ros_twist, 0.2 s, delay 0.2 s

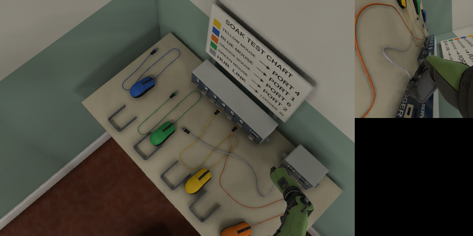R 185 -716 38, 15 -58 -80, 97 26 -1, 2, tips 21 35 106, 18 58 107, 6 46 62, -10 43 56. Base. Camera 130 -246 1376, 32 -14 -94, -44 -90 -1

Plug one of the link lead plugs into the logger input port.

twist: {linear: {x: 0.002, y: 0.019, z: -0.003}, angular: {x: 0.07, y: 0.03, z: 0.03}}
gripper: {position: 0.000}
thumb: {thumb_x: 0.000, thumb_y: 0.000, thumb_z: 0.000}
index: {index_x: 0.000, index_y: 0.000, index_z: 0.000}
middle: {middle_x: 0.000, middle_y: 0.000, middle_z: 0.000}
ring: {ring_x: 0.000, ring_y: 0.000, ring_z: 0.000}
cmd_vel: {linear: {x: 0.000, y: 0.000}, angular: {z: 0.00}}
